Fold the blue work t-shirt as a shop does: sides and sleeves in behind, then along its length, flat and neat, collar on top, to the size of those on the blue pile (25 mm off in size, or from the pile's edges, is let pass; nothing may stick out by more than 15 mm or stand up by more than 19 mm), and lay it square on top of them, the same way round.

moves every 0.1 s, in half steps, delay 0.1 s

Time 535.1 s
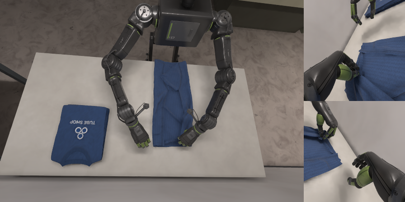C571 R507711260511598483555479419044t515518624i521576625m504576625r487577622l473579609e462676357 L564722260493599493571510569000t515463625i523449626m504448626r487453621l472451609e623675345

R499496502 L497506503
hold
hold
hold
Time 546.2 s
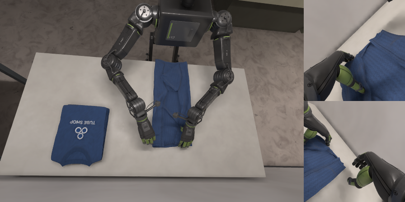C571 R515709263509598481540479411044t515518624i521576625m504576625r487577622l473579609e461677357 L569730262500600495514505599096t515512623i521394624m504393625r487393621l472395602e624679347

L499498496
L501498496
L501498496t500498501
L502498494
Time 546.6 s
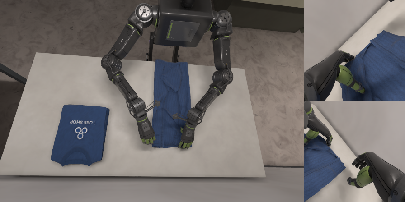C571 R515709263509598481540479411044t515518624i521576625m504576625r487577622l473579609e461677357 L568730261500600495514505599096t515512623i521394624m504393625r487393621l472395602e623679346

L502498494
L499498496
L499498496
L499498496
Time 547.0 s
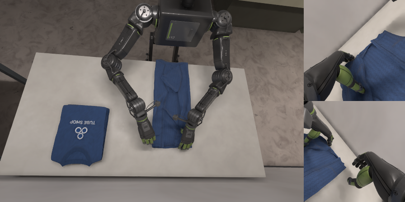C571 R515709263509598481540479411044t515518624i521576625m504576625r487577622l473579609e461677357 L568730259500600495514505599096t515512623i521394624m504393625r487393621l472395602e621678346

L501498498
hold
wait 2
Lt501499500
hold
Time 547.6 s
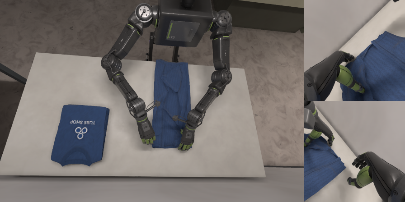C571 R515709263509598481540479411044t515518624i521576625m504576625r487577622l473579609e461677357 L568730258500600495514505599096t515512623i521394624m504393625r487393621l472395602e620678346

L501500503
hold
L501500503
Lt500499500
Lt500498500
Lt500496502i500501501m500502500r500502500l500501501
L502492501499502502500t500481503i500512502m500512500r500513500l501509505
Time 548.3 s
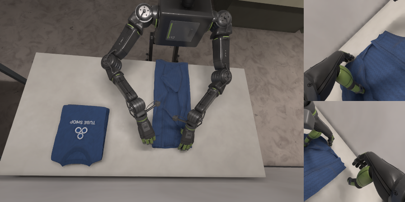C571 R515709263509598481540479411044t515518624i521576625m504576625r487577622l473579609e461677357 L568730259500600495514505599096t515512623i521395624m504394625r487393621l472396602e620678346

L502480501t500481502i500512501
R503498503 L504472501497502501500t500486501i500513500m500511500r500512500l500509504e508484494
R502498507 L501468503498504499500t500492499i500510499m500512500r500513500l500511503
R501498509 L501468504498506499500t500490500i500511500m500512500r500513500l500512502
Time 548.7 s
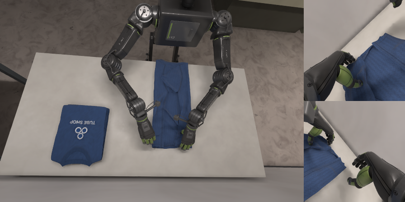C571 R515709264509598481540479411044t515518624i521576625m504576625r487577622l473579609e461677358 L568725258499600494516506599068t515493625i521411625m504409626r487410621l473411609e622675345

R500496511 L502470507497508501500t500490500i500512500m500512500r500512500l500511500
R502496513500498500500 L504474514497514501500t500496500i500506500m500506500r500505500
R502498518500494500500 L505476523497522501500t500498500i500505500m500505500r500504500l499501499
R500498523500494500500 L508478537499526502500t500501500i500501500m500501500r500505500l499503500
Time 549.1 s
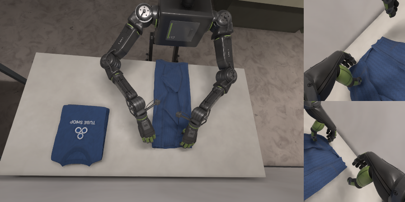C571 R515709266509598481542479411044t515518624i521576625m504576625r487577622l473579609e459677359 L568720261498600492527508596049t515485625i521422625m504420626r487421621l473421609e628675346

R500496530500494500500 L511478553499528502500t500494499i500504500m500503499r500502500l499500500
R503496535500492500500 L512480563499530502500t500500499i500501500m500501500l500499500
R502498537500492500500 L512484568500530500500t500493499i500504500m500503500
R500498536500494500500e479496516 L510488567500530500500t500501500i500499500m500501500l501499500e556498522
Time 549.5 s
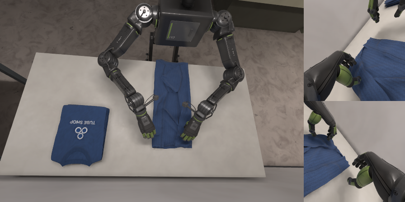C571 R515709273510598482546479414044t515518624i521576625m504576625r487577622l473579609e455678363 L571716274496600492547509588043t515482624i521425625m504423625r487423621l472421609e642676350

R499498534500494500500 L509492565500532500500i500499500
R499498532500492500500 L508494560500530500500
R502498530500492500500 L506498555502528501500
R501498528500494500500 L504500550503528499500
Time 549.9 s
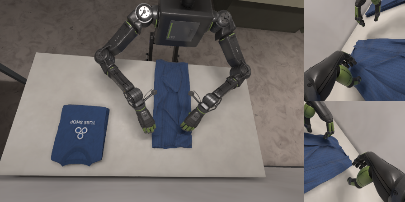C571 R515709281511598482551479417044t515518624i521576625m504576625r487577622l473579609e450677367 L572716288495600494568508573044t515482624i521424625m504423625r487423621l473421609e651676355

R501498528500494500500 L504502550503528499500
R501498526500494500500 L502504547503526499500
R502498524500494500500 L501504545503524499500
R500498523500496500500 L501506540503522499500
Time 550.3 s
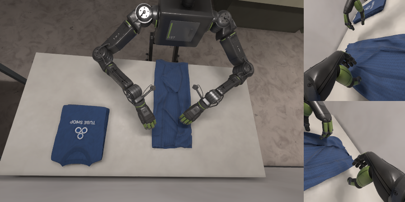C571 R515709285511598482554479419044t515518624i521576625m504576625r487577622l473579609e447677370 L573717297495600496580507560044t515483624i521424625m504423625r487423621l473421609e656676358

R499498521500496500500 L502506537502520501500
R500498519500496500500 L501506534500518500500
R500498517500496500500 L500506530501516498500
R502498511 L499506521501512498500
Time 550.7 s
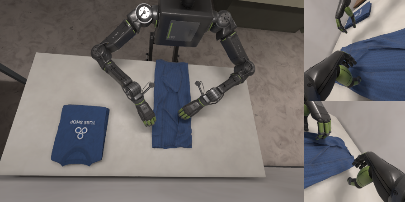C571 R515709289512598482557479420044t515518624i521576625m504576625r487577622l473579609e445677372 L573719304495600497587506549044t515483624i521424625m504423625r487423621l473421609e659677360

L501502509
hold
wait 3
L499496502
hold
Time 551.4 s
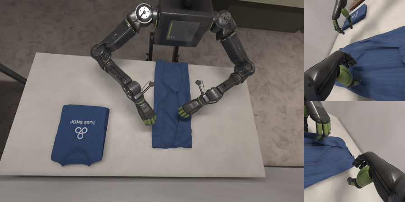C571 R515709290512598483557479421044t515518624i521576625m504576625r487577622l473579609e445677372 L573719305496600497588505547044t515483624i521424625m504423625r487423621l473421609e659677360

hold
Lt500499500i500501500m500501500r500501500l500501500
L499504497500506500500t500495500i500505500m500505500r500505500l500505500
L500508494500512500500
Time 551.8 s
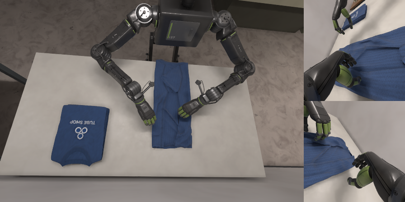C571 R515709290512598483557479421044t515518624i521576625m504576625r487577622l473579609e445677372 L572719305496600497589505545041t515481624i521426625m504425625r487425622l473422609e658677360

L500514494500518500500i500504500m500505500r500504500l500505500
L500516494501520498500i500501500m500501500
L499518496501520498500t500493499i500504499m500501500
L499520497501518498500t500499500i500502500e486502491
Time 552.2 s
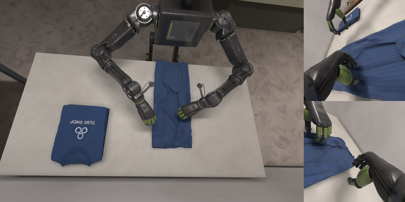C571 R515709290512598483557479421044t515518624i521576625m504576625r487577622l473579609e445677372 L572723303496600498595504532032t515476624i521430625m504429625r487429621l473427609e655678359

L500522500501510498500t500494499i500504500m500503500
L502520501t500502500i500498500m500501500
L501520503501500498500i500498500
L501516503t500503501m500499500
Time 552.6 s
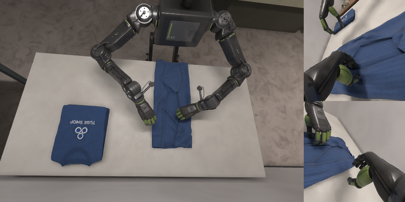C571 R515709290512598483557479421044t515518624i521576625m504576625r487577622l473579609e445677372 L572728303498600499596502527029t515475624i521430625m504431625r487429621l473427609e654679358

L499508502t500502501
hold
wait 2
Lt500494500i500504500m500505500r500505500l500505500
L498498499
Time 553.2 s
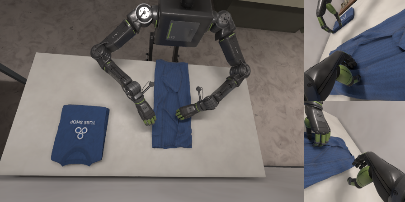C571 R515709290512598483557479421044t515518624i521576625m504576625r487577622l473579609e445677372 L572730303498600499596502528032t515477625i521430625m504430625r487429621l473427609e653680358

L496498499i500504500m500505500r500505500l500505500
L496498501t500495500i500504500m500505500r500505500l500505500
L497498501i500504500m500505500r500505500l500505500
L496498501t500496500i500504500m500505500r500505500l500505500
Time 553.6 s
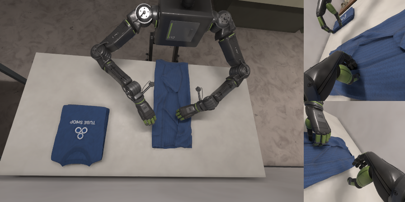C571 R515709290512598483557479421044t515518624i521576625m504576625r487577622l473579609e445677372 L571730303498600499596502528018t515470625i521436625m504437625r487436622l472435609e652680357

L496496501t500495500i500504500m500505500r500505500l500505500
L496496501t500495500i500504500m500505500r500505500l500505500
L497498501t500495500i500505500m500505500r500505500l500505500
L497498501t500495500i500505500m500505500r500505500l500505500
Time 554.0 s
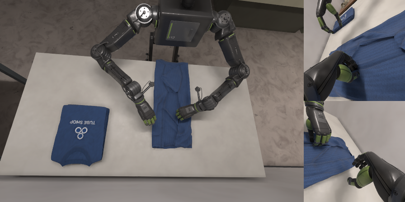C571 R515709290512598483557479421044t515518624i521576625m504576625r487577622l473579609e445677372 L570729302498600499596502528007t516464625i521441625m504443625r487442622l472441609e652680357

L496498501t499495500i500505500m500505500r500505500l500505500
L496498499t499494500i500505500m500505500r500505500l500505500
L498498499t500493500i500505500m500506500r500505500l500506500
L497498501t500493499i500506499r500505500
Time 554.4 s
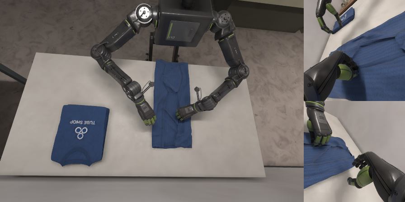C571 R515709290512598483557479421044t515518624i521576625m504576625r487577622l473579609e445677372 L569730302498600499596502528000t515460625i521446626m504449626r487449622l472447609e651680356

Lt500493499i500507499m500504499
Lt500492498m500504499
Lt501485495i499509497m500505498
Lt502478492i499511496m501506497
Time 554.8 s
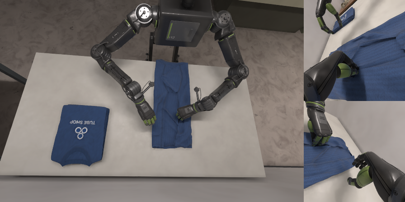C571 R515709290512598483557479421044t515518624i521576625m504576625r487577622l473579609e445677372 L569730302498600499596502528000t514458626i521449626m504453626r487453622l472451609e651680356

Lt503478492i499512496
L499490502
L499482502499498502500i497512495
L499476502499496502500t502480492
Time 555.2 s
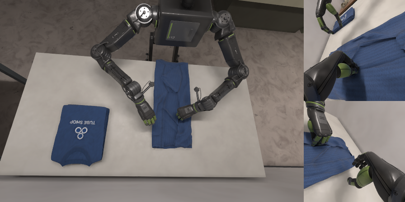C571 R515709290512598483557479421044t515518624i521576625m504576625r487577622l473579609e445677372 L569728302498600499596502528000t515454625i524449626m504453626r487453622l472451609e651680356

L502474501499496502500
L500474500
L499478502499498502500
L499486502t501500500i500502499m500497499r500496500l500498500
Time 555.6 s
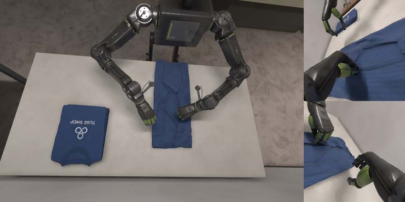C571 R515709290512598483557479421044t515518624i521576625m504576625r487577622l473579609e445677372 L569724302497600499595503530000t514454625i521448626m504453626r487453622l472451609e652678356

L501494503500498500500t501503499l500496500
hold
L501498503t500501499
Lt501494498i499505498m500501499
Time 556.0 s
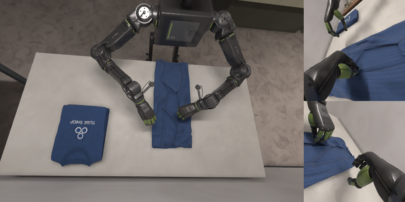C571 R515709290512598483557479421044t515518624i521576625m504576625r487577622l473579609e445677372 L568723302497600499595504531000t515458624i521448626m504450625r487449622l472447609e652678356

L502496501t501495499i499503499m500499500r500499500l500499500
L505496498t501504500i500495501m500492501r500492501l499493501
L510496497500502500500t501516501i500487501m500484501r500487501l499487501
L512496496499502502500t501520500i500486499m500482500r501484500l500485500
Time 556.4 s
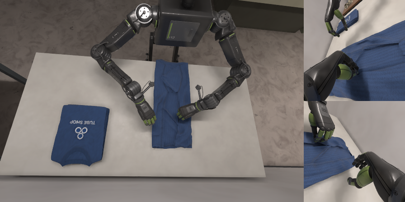C571 R515709290512598483557479421044t515518624i521576625m504576625r487577622l473579609e445677372 L569722301497600499595503531005t515462625i521443626m504442626r487442623l471440610e652678356

L512496496499502502500t500516499i500485499m500489499r501490499l501486499
L512498496t500509499i500490499m500492499r500492499l501490499
L510496495499502502500m500496500r500494500
L508496496499504502500
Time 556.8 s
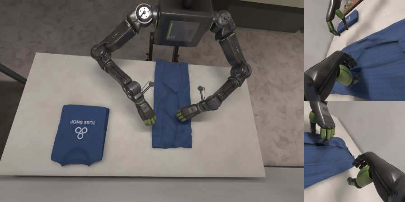C571 R515709290512598483557479421044t515518624i521576625m504576625r487577622l473579609e445677372 L572722300495600499596505529035t515478624i521428625m504429625r488429622l472426609e653678357

L507500498r500498500
L504506501
L501512503
L501520503
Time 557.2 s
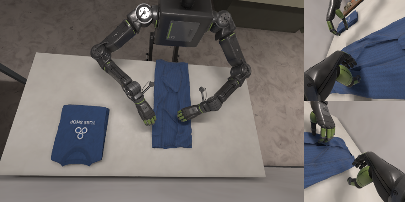C571 R515709290512598483557479421044t515518624i521576625m504576625r487577622l473579609e445677372 L572724299495600499596505528036t515479624i521428625m504428625r488427622l472425609e653678357

L501524503
L499522502
L499518502
L501516503
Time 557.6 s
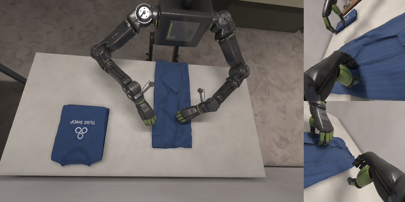C571 R515709290512598483557479421044t515518624i521576625m504576625r487577622l473579609e445677372 L572729299495600499596505528036t515479624i521428625m504428625r488427622l472425609e652681358

L501512503e498500499
hold
hold
hold
